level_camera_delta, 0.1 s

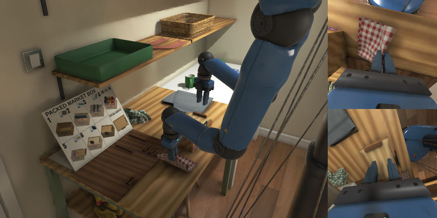R 200 608 1188, 0 100 0, 68 0 -73, 30. L 43 737 901, 6 99 10, -51 12 -85, 10. Base. Camera 815, 0 48 88, 100 0 0

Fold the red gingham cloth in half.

L505475509500500500495 B500500500
